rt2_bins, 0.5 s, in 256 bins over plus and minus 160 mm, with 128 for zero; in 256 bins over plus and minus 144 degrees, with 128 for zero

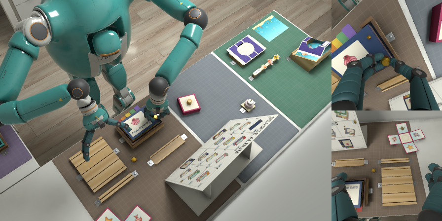R 489 -253 994, 63 -3 -77, -1 -100 3, 126, tips 0 -93 133, 12 92 135, -12 91 135. L 462 -1 876, -1 0 -100, 59 81 -1, 11, tips 0 14 144, 12 -15 146, -12 -13 145. Base. Camera 913 -425 2016, -34 36 -87, 65 76 6

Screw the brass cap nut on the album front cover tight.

0 128 128 128 128 128 128 0 128 128 128 128 128 128 128 128 128 129 126 128 128 128 75 255 128 128 128 128 128 128 128 127 129 128 128 128
